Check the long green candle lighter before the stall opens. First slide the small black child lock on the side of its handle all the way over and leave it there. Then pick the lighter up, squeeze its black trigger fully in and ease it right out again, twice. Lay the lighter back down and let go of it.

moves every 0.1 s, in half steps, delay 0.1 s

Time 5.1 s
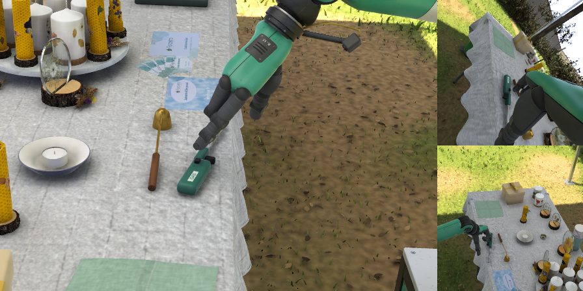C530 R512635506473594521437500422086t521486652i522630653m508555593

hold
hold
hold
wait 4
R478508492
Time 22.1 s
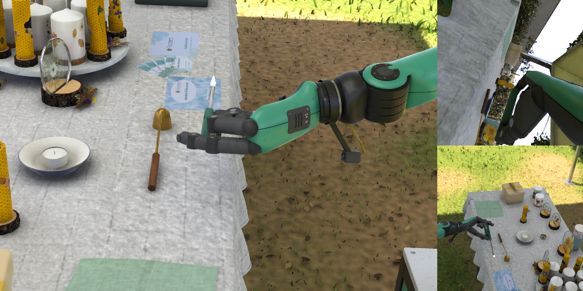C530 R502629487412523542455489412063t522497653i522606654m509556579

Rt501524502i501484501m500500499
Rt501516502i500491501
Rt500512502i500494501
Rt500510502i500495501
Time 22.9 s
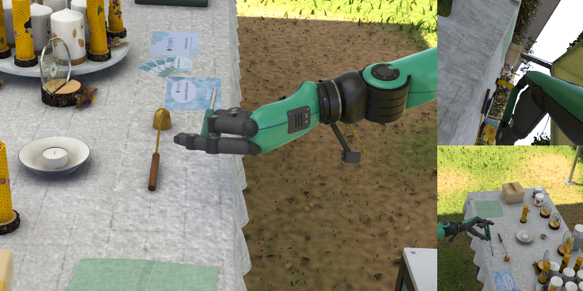C530 R502629487412523542455489412071t522494653i521614654m509556579

Rt500506501i500496501m500499503
Rt500506501m500499504
R500510500
R500522500502500496500i500495501m500500503
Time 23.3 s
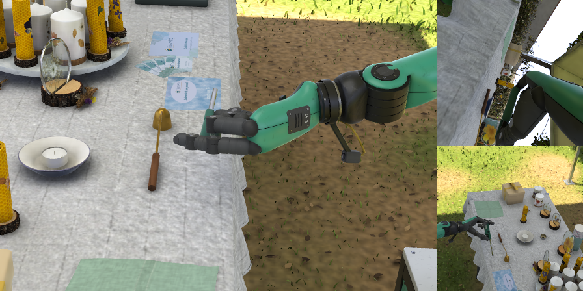C530 R502629487412523542455489412072t522493653i521615654m509555583

R499538498504500492500t499506501
R499550498505498491500m500500502
R500554500506498488500i500495501
R500550500504500489500
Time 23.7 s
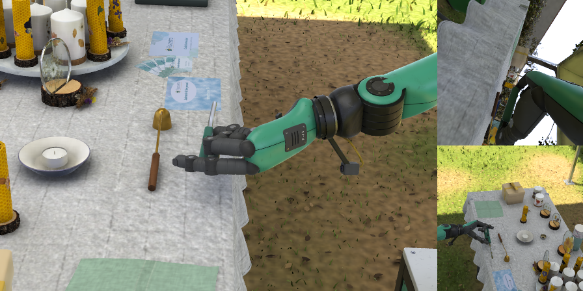C530 R502640487414528542455495411072t522493653i521616654m509555586

R500540500504500492500m500500501
R500526500503500495500
R499516498502500496500
R499510498
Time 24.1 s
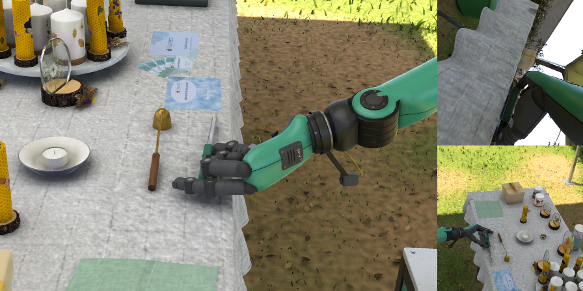C530 R502646487415530543455499411072t522493653i521616654m509555587

R500504500
R500502500499500498500
hold
hold
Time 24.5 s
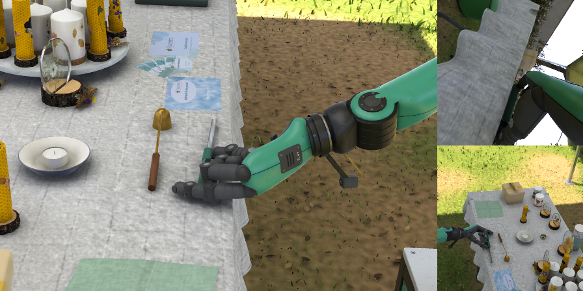C530 R502648487415531543455500411072t522493653i521616654m509555587

Rt500504501i500496501
Rt500501500i500499500
Rt500499500i500501500
Rt500499500i500501500
Rt500499500i500502500
Rt500498500i500502500
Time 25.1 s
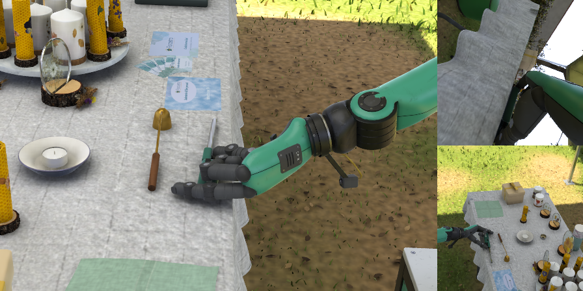C530 R502647487415531543455500411076t522490652i521618654m509555587

Rt500496499i500506500m500500501
Rt500495499i501511498m500500503
Rt500497499m500500504
Rt500499500m499500504
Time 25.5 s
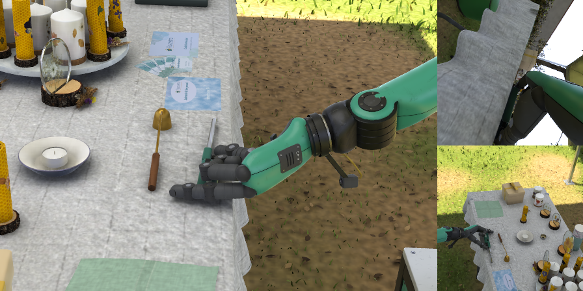C530 R502647487415531543455500411086t522485651i522629653m509555589

Ri500501500
Rm500500502
hold
Rt500501500m500500501
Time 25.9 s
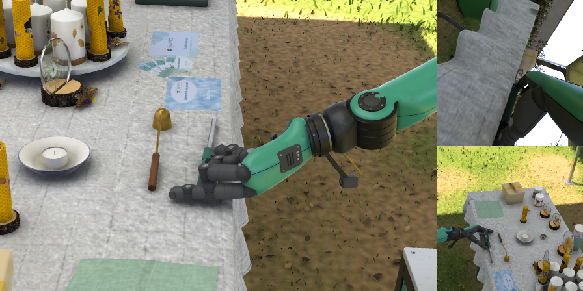C530 R502647487415531543455500411085t522486652i522630653m509554593

hold
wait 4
R501498502
hold
R503498500
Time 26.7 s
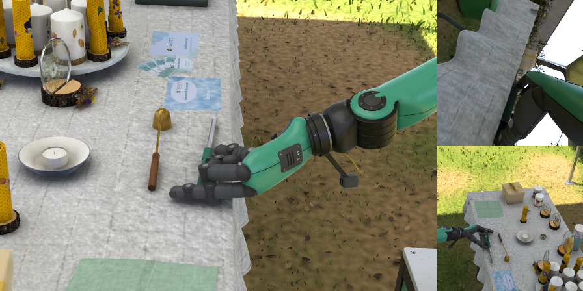C530 R502647487415531543455500411085t522486651i522630653m508554593

R504498499
R507496499500500503500
R512492499
R514482499498498504500
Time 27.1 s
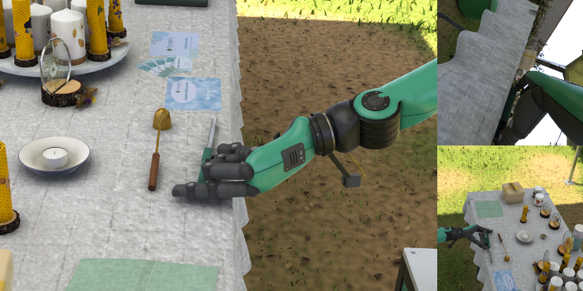C530 R504646487415530543455499411085t522486651i522630653m508554593

R514470499496498508500
R518456501495498509500
R524438499494498512500
R532426498492498516500
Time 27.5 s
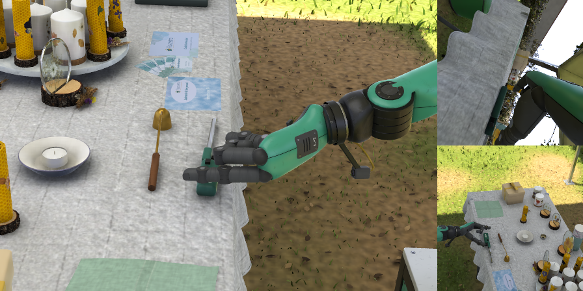C530 R508637486412526540457492410085t522486651i522630653m508554593

R537418499491496517500
R539418497492496516500
R536426497494498515500
R526444497494498512500
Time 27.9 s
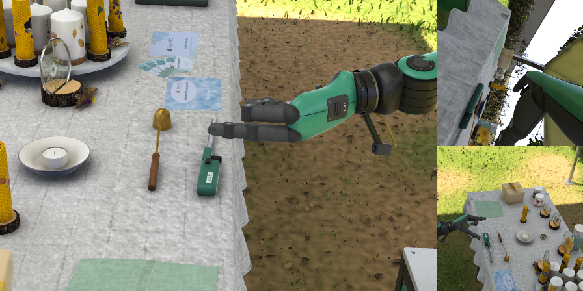C530 R516619485409519536460482410085t522486651i522630653m508554593

R516460500496498508500
R507478499
hold
hold
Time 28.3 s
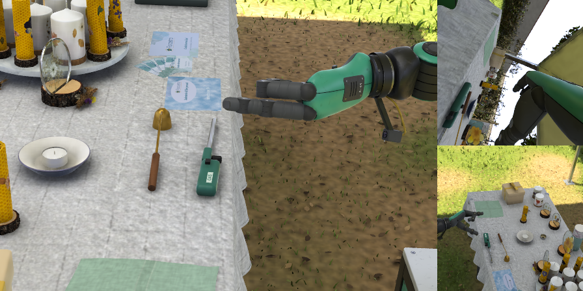C530 R518614485408516535462479410085t522486651i522630653m508554593

hold
hold
hold
hold
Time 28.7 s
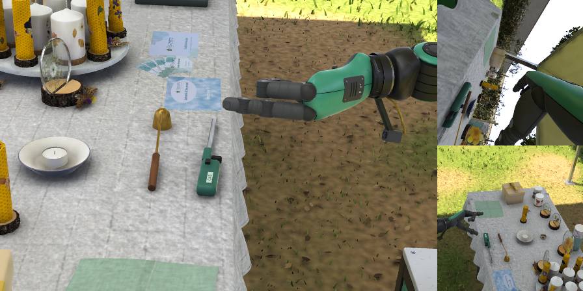C530 R518614485408516535462479410085t522486651i522630653m508554593

hold
hold
hold
hold
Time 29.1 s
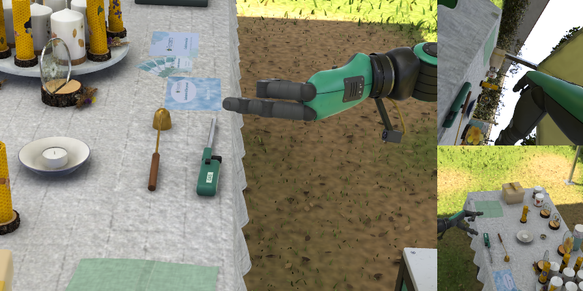C530 R518614485408516535462479410085t522486651i522630653m508554593

hold
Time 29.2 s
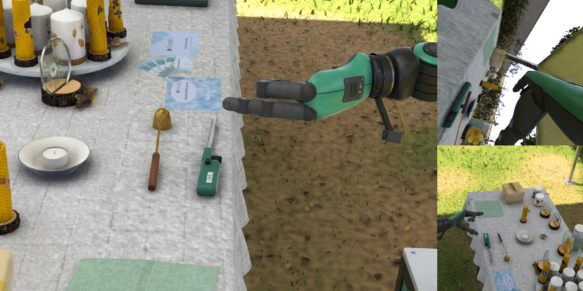C530 R518614485408516535462479410085t522486651i522630653m508554593

hold
hold
hold
hold
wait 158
done
